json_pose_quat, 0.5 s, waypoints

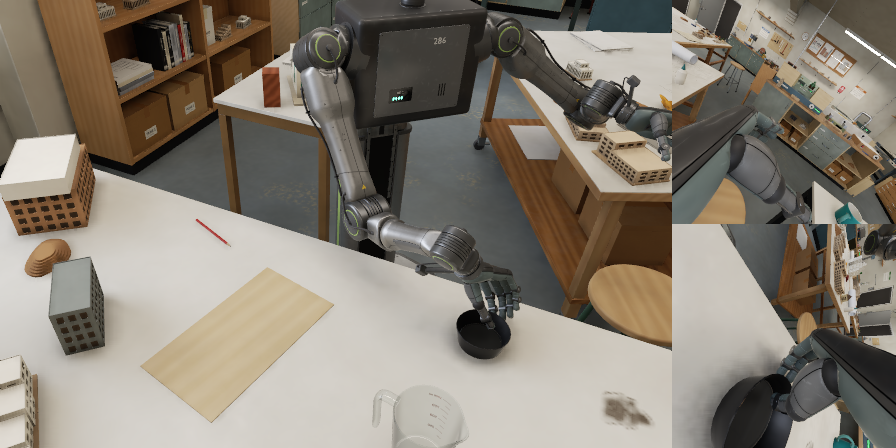R 670 -33 33, 54 18 -82, -56 80 -19, 27, tips 18 33 148, 25 78 149, 5 78 149, -15 78 145, -33 80 130. L 577 509 325, 93 -10 -35, -12 -99 -3, 114, tips 18 13 147, 25 -124 148, 5 -124 149, -15 -125 145, -33 -123 122. Camera 1328 -677 941, -74 28 -61, 34 94 2
{"right": {"position": [0.670, -0.033, 0.033], "rotation": [0.297, -0.312, 0.902, -0.003], "gripper": 0.027, "thumb": [0.018, 0.033, 0.148], "index": [0.025, 0.078, 0.149], "middle": [0.005, 0.078, 0.149], "ring": [-0.015, 0.078, 0.145], "little": [-0.033, 0.080, 0.130]}, "left": {"position": [0.577, 0.509, 0.325], "rotation": [0.022, 0.818, -0.058, 0.571], "gripper": 0.114, "thumb": [0.018, 0.013, 0.147], "index": [0.025, -0.124, 0.148], "middle": [0.005, -0.124, 0.149], "ring": [-0.015, -0.125, 0.145], "little": [-0.033, -0.123, 0.122]}}

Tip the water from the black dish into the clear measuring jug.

{"right": {"position": [0.673, -0.031, 0.023], "rotation": [0.299, -0.312, 0.902, -0.003], "gripper": 0.025, "thumb": [0.018, 0.035, 0.148], "index": [0.025, 0.077, 0.149], "middle": [0.005, 0.077, 0.149]}, "left": {"rotation": [0.022, 0.818, -0.059, 0.572]}}
